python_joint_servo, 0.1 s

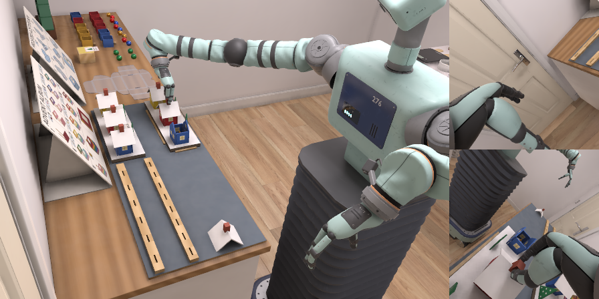R joints 45 62 -9 31 142 -141 -62, 429 -556 118, 1 3 -100, 2 100 3, 6, tips 13 25 104, 13 50 106, 5 38 53. L joints 67 104 -53 133 98 -74 77, 405 315 285, 0 0 -100, -100 0 0, 81, tips 13 10 103, 18 -89 104, 3 -90 105. Torso joints 318. Base. Camera 813 634 849, -37 -70 -60, -91 41 8
right.servo_j([0.790, 1.083, -0.157, 0.533, 2.486, -2.469, -1.082])
right.gripper.move(0.006)
right.move_thumb(0.013, 0.025, 0.104)
right.move_index(0.013, 0.050, 0.106)
right.move_middle(0.005, 0.038, 0.053)
left.servo_j([1.172, 1.811, -0.932, 2.326, 1.716, -1.296, 1.350])
left.gripper.move(0.081)
left.move_thumb(0.013, 0.010, 0.103)
left.move_index(0.018, -0.089, 0.104)
left.move_middle(0.003, -0.090, 0.105)
torso.move(0.318)
base.move(0.000, 0.000, 0.000)

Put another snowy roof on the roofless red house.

right.servo_j([0.795, 1.089, -0.160, 0.536, 2.500, -2.481, -1.067])
right.gripper.move(0.011)
right.move_thumb(0.013, 0.021, 0.104)
right.move_index(0.013, 0.055, 0.106)
right.move_middle(0.005, 0.037, 0.053)
